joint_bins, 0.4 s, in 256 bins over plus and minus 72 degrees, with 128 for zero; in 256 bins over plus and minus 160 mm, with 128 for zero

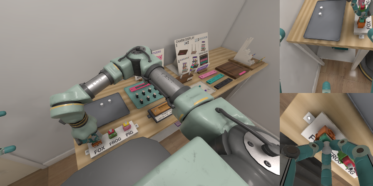R joints 92 7 -99 112 -121 97 -30, 364 45 92, 0 0 -100, 28 -96 0, 12, tips 0 -14 146, 13 7 146, -11 7 146. L joints 37 75 -29 111 -80 72 -143, 450 284 214, 28 -77 -57, -86 -47 21, 142, tips 0 82 147, 71 -41 147, -71 -41 147. Torso joints 341. Base. Camera 94 -38 577, 60 -36 -72, -51 -86 0

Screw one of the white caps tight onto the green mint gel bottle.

119 128 138 128 115 144 206 0 128 128 128 128 128 128 128 128 128 128 128 128 128 128 128 128 255 128 128 128 128 128 128 128 128 128 128 128 128 128
